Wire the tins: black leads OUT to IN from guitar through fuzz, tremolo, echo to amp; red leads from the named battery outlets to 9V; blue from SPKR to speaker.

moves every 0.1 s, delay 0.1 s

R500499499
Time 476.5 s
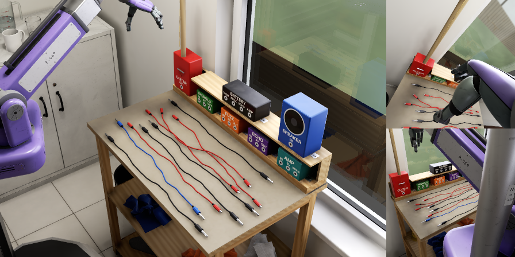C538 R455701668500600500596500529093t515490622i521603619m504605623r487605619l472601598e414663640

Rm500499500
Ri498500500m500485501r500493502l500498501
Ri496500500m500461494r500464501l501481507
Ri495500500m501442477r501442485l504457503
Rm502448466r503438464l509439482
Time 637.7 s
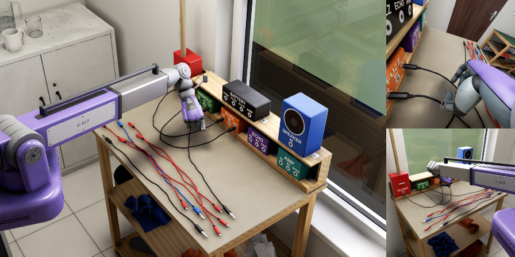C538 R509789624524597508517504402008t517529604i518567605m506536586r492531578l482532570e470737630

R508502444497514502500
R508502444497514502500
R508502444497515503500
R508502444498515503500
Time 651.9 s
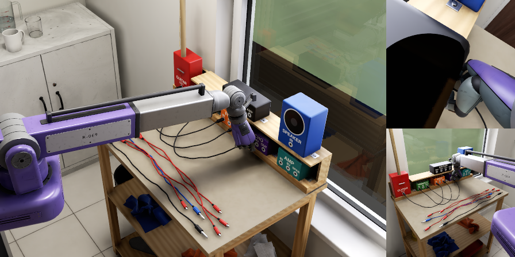C538 R546792610491586550550547427002t514532604i518565605m507533570r492529565l483531557e512734592

R488485479499506500500t503499500m500503512l500500507
R485488473498511500500i500499500r499502507l500501509
R485493468496515500500m499502506r500501504l500501506
R485498466495517500500r500501503l500501505
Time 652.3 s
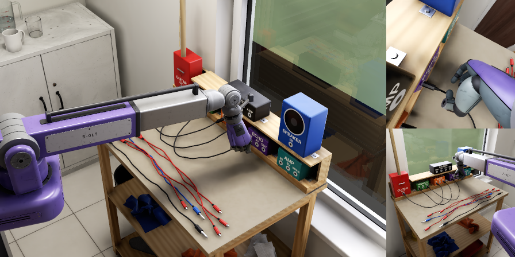C538 R542788601496587549541546421004t517531604i518565605m507535582r491531575l482531566e507730586

R485500465495519500500m500501503r500500502
R485501465495519501500m500501502l500501502
R486501465495519501500r500500501l500501502
R486501465495519501500
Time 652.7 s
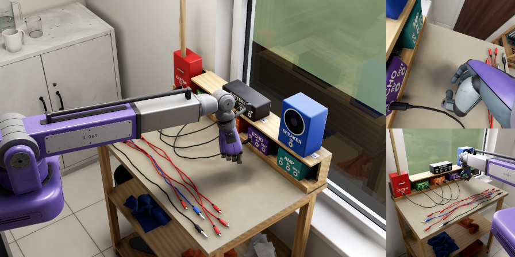C538 R536788586508590542519540410004t517531604i518565605m506536586r491531578l482532569e501730580

R486501465495520501500
R486502465495520502500
R487502465495519503500
R487502465495519503500
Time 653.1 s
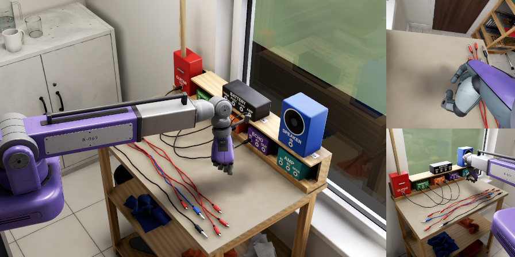C538 R531789572517593532492534406004t517531604i518565605m506536586r491531579l482532570e498731573

R488502464496519503500
R488502465496519503500
R489502465496519504500
R489501465496519504500
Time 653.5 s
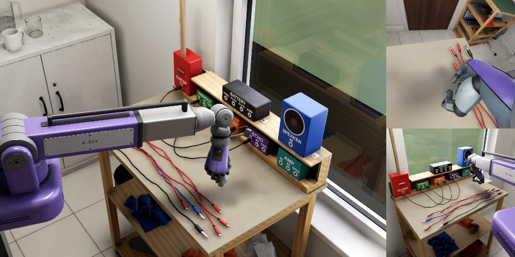C538 R527790557520595522466528410004t517531604i518565605m506536586r491531579l482532570e499732565

R489501464497520504500
R489502465497519504500
R489502465497519505500
R490502465498519505500
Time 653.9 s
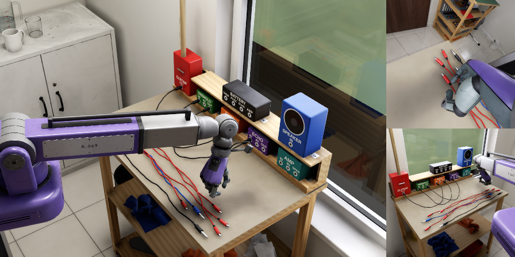C538 R523792543520597512441522422004t517531604i518565605m506536586r491531579l482532570e501734555

R490502465498519505500
R490502465498519504500
R489502466498519504500
R491504468499518504500
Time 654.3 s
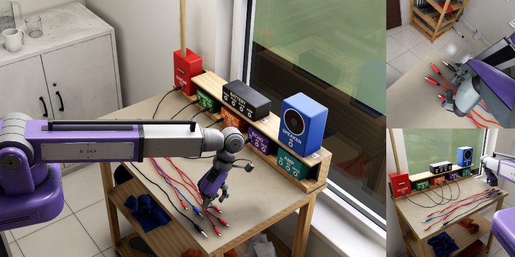C538 R518793528516599505421516441004t517531604i518565605m506536586r491531579l482532570e505736543

R493506471500516504500
R497510478500512504500
R500512485499507503500
R501509493
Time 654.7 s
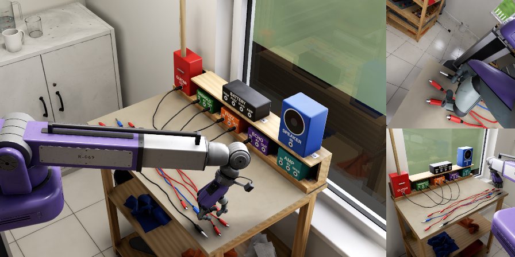C538 R516796518511599502410511458004t517531604i518565605m506536586r491531579l482532570e509739531

R500503498500501500500
hold
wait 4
R500500500
hold
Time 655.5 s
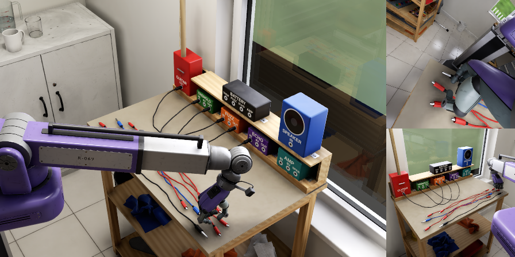C538 R517798517511599501409510459004t517531604i518565605m506536586r491531579l482532570e510741529

hold
hold
R501503497499501503500
R503507494498501505500
R504510493498501504500
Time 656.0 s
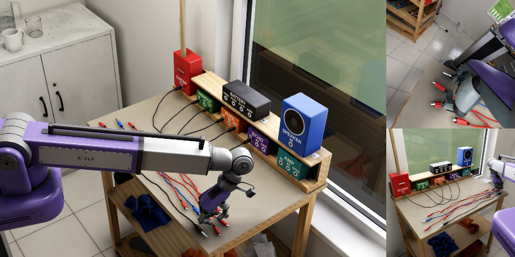C538 R517799516508600500409508460004t517531604i518565605m506536586r491531579l482532570e511742529

R502510493
R501511495
R500511497
R500510498
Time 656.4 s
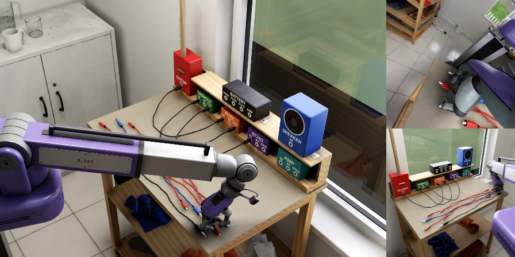C538 R518804514506600499408505460004t517531604i518565605m506536586r491531579l482532570e514747528

R499508499t500501500i500498499
R497507499r500500499
R495507498t501503499i501496498m500499498r500499497l501500498
Rt500504499i501496498m500498496r500499496l501499496
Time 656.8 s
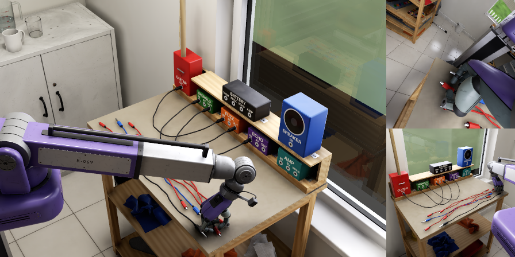C538 R517805513507600499408506461003t518532603i518563604m506536586r491531578l482532570e514748527

Ri500497499m500498496r500499496
Rt499503500i500498500m500498496r500499496l501499496
Ri500498501m500498496r500499496l501499496
Rt500502500i500498500m500499496r500499496
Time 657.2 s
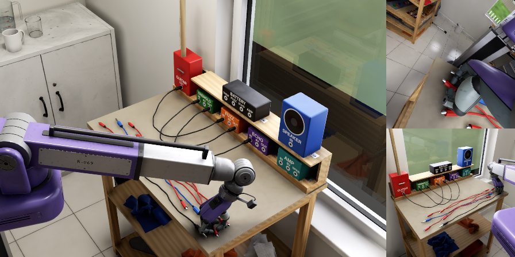C538 R517806513506600499408505460000t518536603i519560602m506534582r492530574l483531565e513749527

Rt500503500i500497500m500499496r500499496l501500497
Rt500504499m500499496r500499496l501500497
Rm500499496r500499496
Rr500499496l500500498
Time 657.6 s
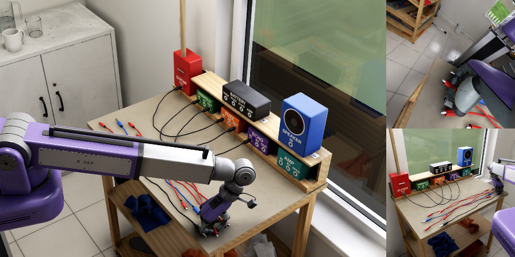C538 R517806513506600499408505460000t518536603i519559603m506532577r492529570l484531561e513749527

Rm500500497
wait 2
R499499500t501509495i502491495m500501501r500501499l501500502
R499497499t502517489i504484489
R499494499t503523483i505479483m500501500r500501498l501500501
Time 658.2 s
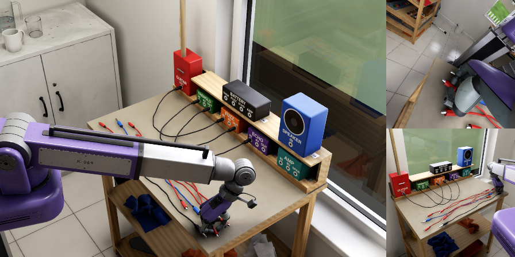C538 R517806513506600499408505460000t518537603i519559603m507532573r492528567l483530559e513749527

R499489500m500500498r500500497l500501499
R498483504500498498500t504525482i505480484m500500497r500500496
R497477509500495496500m500500497l500500499
R498474515500490496500t504525481r500500497l501500499
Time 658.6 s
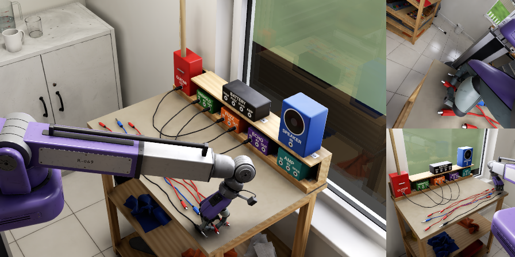C538 R516802514507600499409506460000t518538603i519556602m507533572r492529566l483531558e512746527

R501472520501486496500
R504473523501483496500
R506474524501482496500
R506475524501481497500
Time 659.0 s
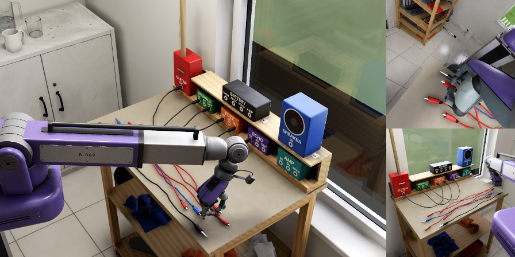C538 R517791521512599502418511444000t518538604i519557603m507533571r492529564l483531557e507735536

R506475524502481496500
R506476525502481496500
R506479525503482495500
R507482527503482495500
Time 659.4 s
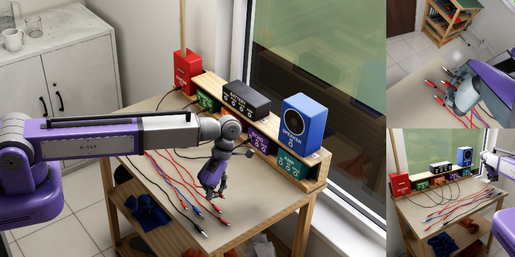C538 R520781532516598507436516425000t518538604i519557603m507533571r492529564l483531557e502726546

R507485527503481496500
R508489530503481496500
R508493531504481496500
R508496532505482496500
